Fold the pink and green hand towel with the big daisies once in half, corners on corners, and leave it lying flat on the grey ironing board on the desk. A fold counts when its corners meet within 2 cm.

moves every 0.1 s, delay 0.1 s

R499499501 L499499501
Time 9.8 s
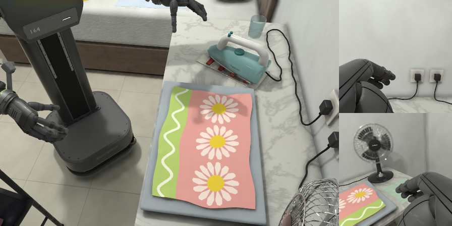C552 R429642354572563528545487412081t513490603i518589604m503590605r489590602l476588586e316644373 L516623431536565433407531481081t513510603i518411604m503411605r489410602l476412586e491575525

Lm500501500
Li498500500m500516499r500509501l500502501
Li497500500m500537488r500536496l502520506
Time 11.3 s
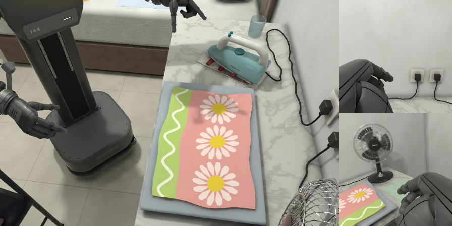C552 R429642354572563528545487412062t513490603i514589604m504540577r491536577l481543582e316644373 L516623431535565433407531481060t513511603i513411604m505464563r492467556l482467551e491575525

Rl502490471
Rm500499494l501500488
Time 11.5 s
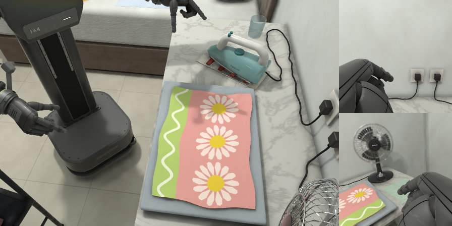C552 R429642354572563528545487412060t513489603i513589604m505537567r491533560l482533555e316644373 L516623431535565433407531481060t513511603i513411604m505464563r492467556l482467550e491575525

Rr500501496l501500495
R502498498501501500500t500506501i500495501m500500497 L500501501501502500500t500494501i500505501
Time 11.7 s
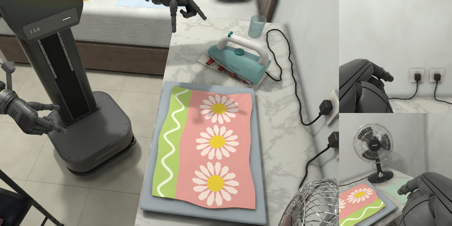C552 R429642354572563528545487412060t513490603i513589604m505536563r491534557l482533552e316644373 L516623431535565433407531481060t513510603i513411604m505464563r492467556l482467550e491575525

R506495494502502499500t500511501i500489501 L499502501502505499500t500489501i500511501
R512490489503503499500t500512501i500487501r500500499l500500499 L499504500504511498500t500488501i500512501
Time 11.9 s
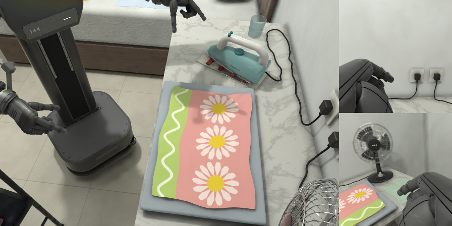C552 R429642353573562528544488411052t513495604i513583605m505536563r491534556l482533551e317644373 L515623431534566433407531483052t513505604i513417605m505464563r492467556l482467550e491576526

R517487484505505499500t500513500i500487500 L498506500506516498500t500487500i500513500
R521485482506506499500t500512500i500487500 L497507499507519498500t500488500i500513500
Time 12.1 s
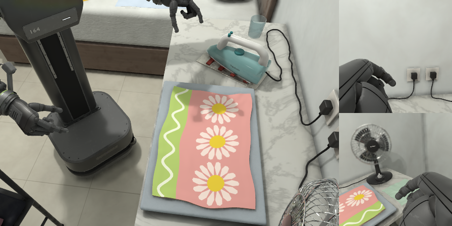C552 R432639351574561528542490410040t513503605i513574605m505536563r491534556l482533550e321645372 L515624431529567432406533492040t513497605i513425605m505464563r492467556l482467550e491578529

R523486481506506499500t500512500i500488500 L496507499507521498500t500487500i500513500
R524487482506506500500t500502500i500498500 L496507499508521497500t500498500i500502500e496511520
